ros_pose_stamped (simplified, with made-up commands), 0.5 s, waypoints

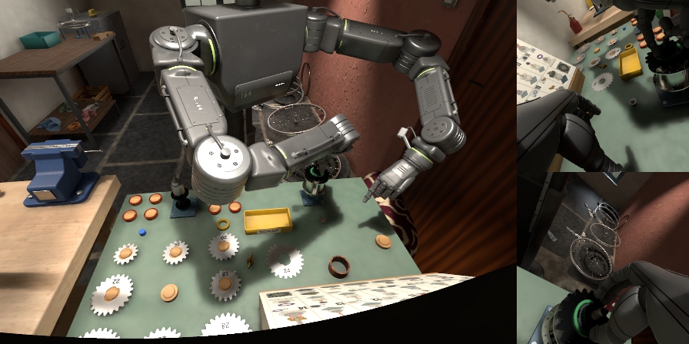R 300 81 937, 0 0 -100, -71 70 0, 31, tips 4 15 104, 20 58 105, 5 59 105, -8 34 55, -18 33 50. L 469 132 929, -15 2 -99, 8 100 1, 60, tips 13 11 103, 13 -87 104, 5 -36 62, -9 -34 55, -18 -33 50. Base. Camera 637 -396 1404, -60 44 -66, 60 80 0
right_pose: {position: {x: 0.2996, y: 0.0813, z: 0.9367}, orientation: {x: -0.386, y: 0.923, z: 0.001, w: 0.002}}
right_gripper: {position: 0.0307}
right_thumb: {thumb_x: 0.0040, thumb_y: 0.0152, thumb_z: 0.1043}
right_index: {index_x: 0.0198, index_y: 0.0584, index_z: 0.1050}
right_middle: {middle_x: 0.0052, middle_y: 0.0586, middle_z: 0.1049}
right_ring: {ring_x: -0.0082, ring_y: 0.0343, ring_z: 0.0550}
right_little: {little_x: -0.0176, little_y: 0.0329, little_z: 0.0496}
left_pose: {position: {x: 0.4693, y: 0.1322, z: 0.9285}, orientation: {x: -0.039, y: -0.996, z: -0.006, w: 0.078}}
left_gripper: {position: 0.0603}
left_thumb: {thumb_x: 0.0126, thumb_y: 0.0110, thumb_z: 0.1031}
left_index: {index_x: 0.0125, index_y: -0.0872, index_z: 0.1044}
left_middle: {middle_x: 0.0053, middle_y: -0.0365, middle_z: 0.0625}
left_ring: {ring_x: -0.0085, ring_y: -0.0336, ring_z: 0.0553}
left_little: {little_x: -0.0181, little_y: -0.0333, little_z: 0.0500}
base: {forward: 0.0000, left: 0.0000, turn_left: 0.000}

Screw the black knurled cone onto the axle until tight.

right_pose: {position: {x: 0.3020, y: 0.0745, z: 0.9367}, orientation: {x: -0.379, y: 0.925, z: 0.003, w: 0.000}}
right_gripper: {position: 0.0266}
right_thumb: {thumb_x: 0.0226, thumb_y: 0.0228, thumb_z: 0.1028}
right_index: {index_x: 0.0198, index_y: 0.0624, index_z: 0.1050}
right_middle: {middle_x: 0.0052, middle_y: 0.0626, middle_z: 0.1049}
right_ring: {ring_x: -0.0083, ring_y: 0.0343, ring_z: 0.0542}
right_little: {little_x: -0.0173, little_y: 0.0329, little_z: 0.0497}
left_pose: {position: {x: 0.4686, y: 0.1319, z: 0.9290}, orientation: {x: -0.039, y: -0.996, z: -0.007, w: 0.077}}
left_gripper: {position: 0.0598}
left_thumb: {thumb_x: 0.0127, thumb_y: 0.0110, thumb_z: 0.1032}
left_index: {index_x: 0.0125, index_y: -0.0898, index_z: 0.1037}
left_middle: {middle_x: 0.0053, middle_y: -0.0365, middle_z: 0.0626}
left_ring: {ring_x: -0.0085, ring_y: -0.0336, ring_z: 0.0547}
left_little: {little_x: -0.0175, little_y: -0.0334, little_z: 0.0493}
base: {forward: 0.0006, left: -0.0003, turn_left: 0.000}
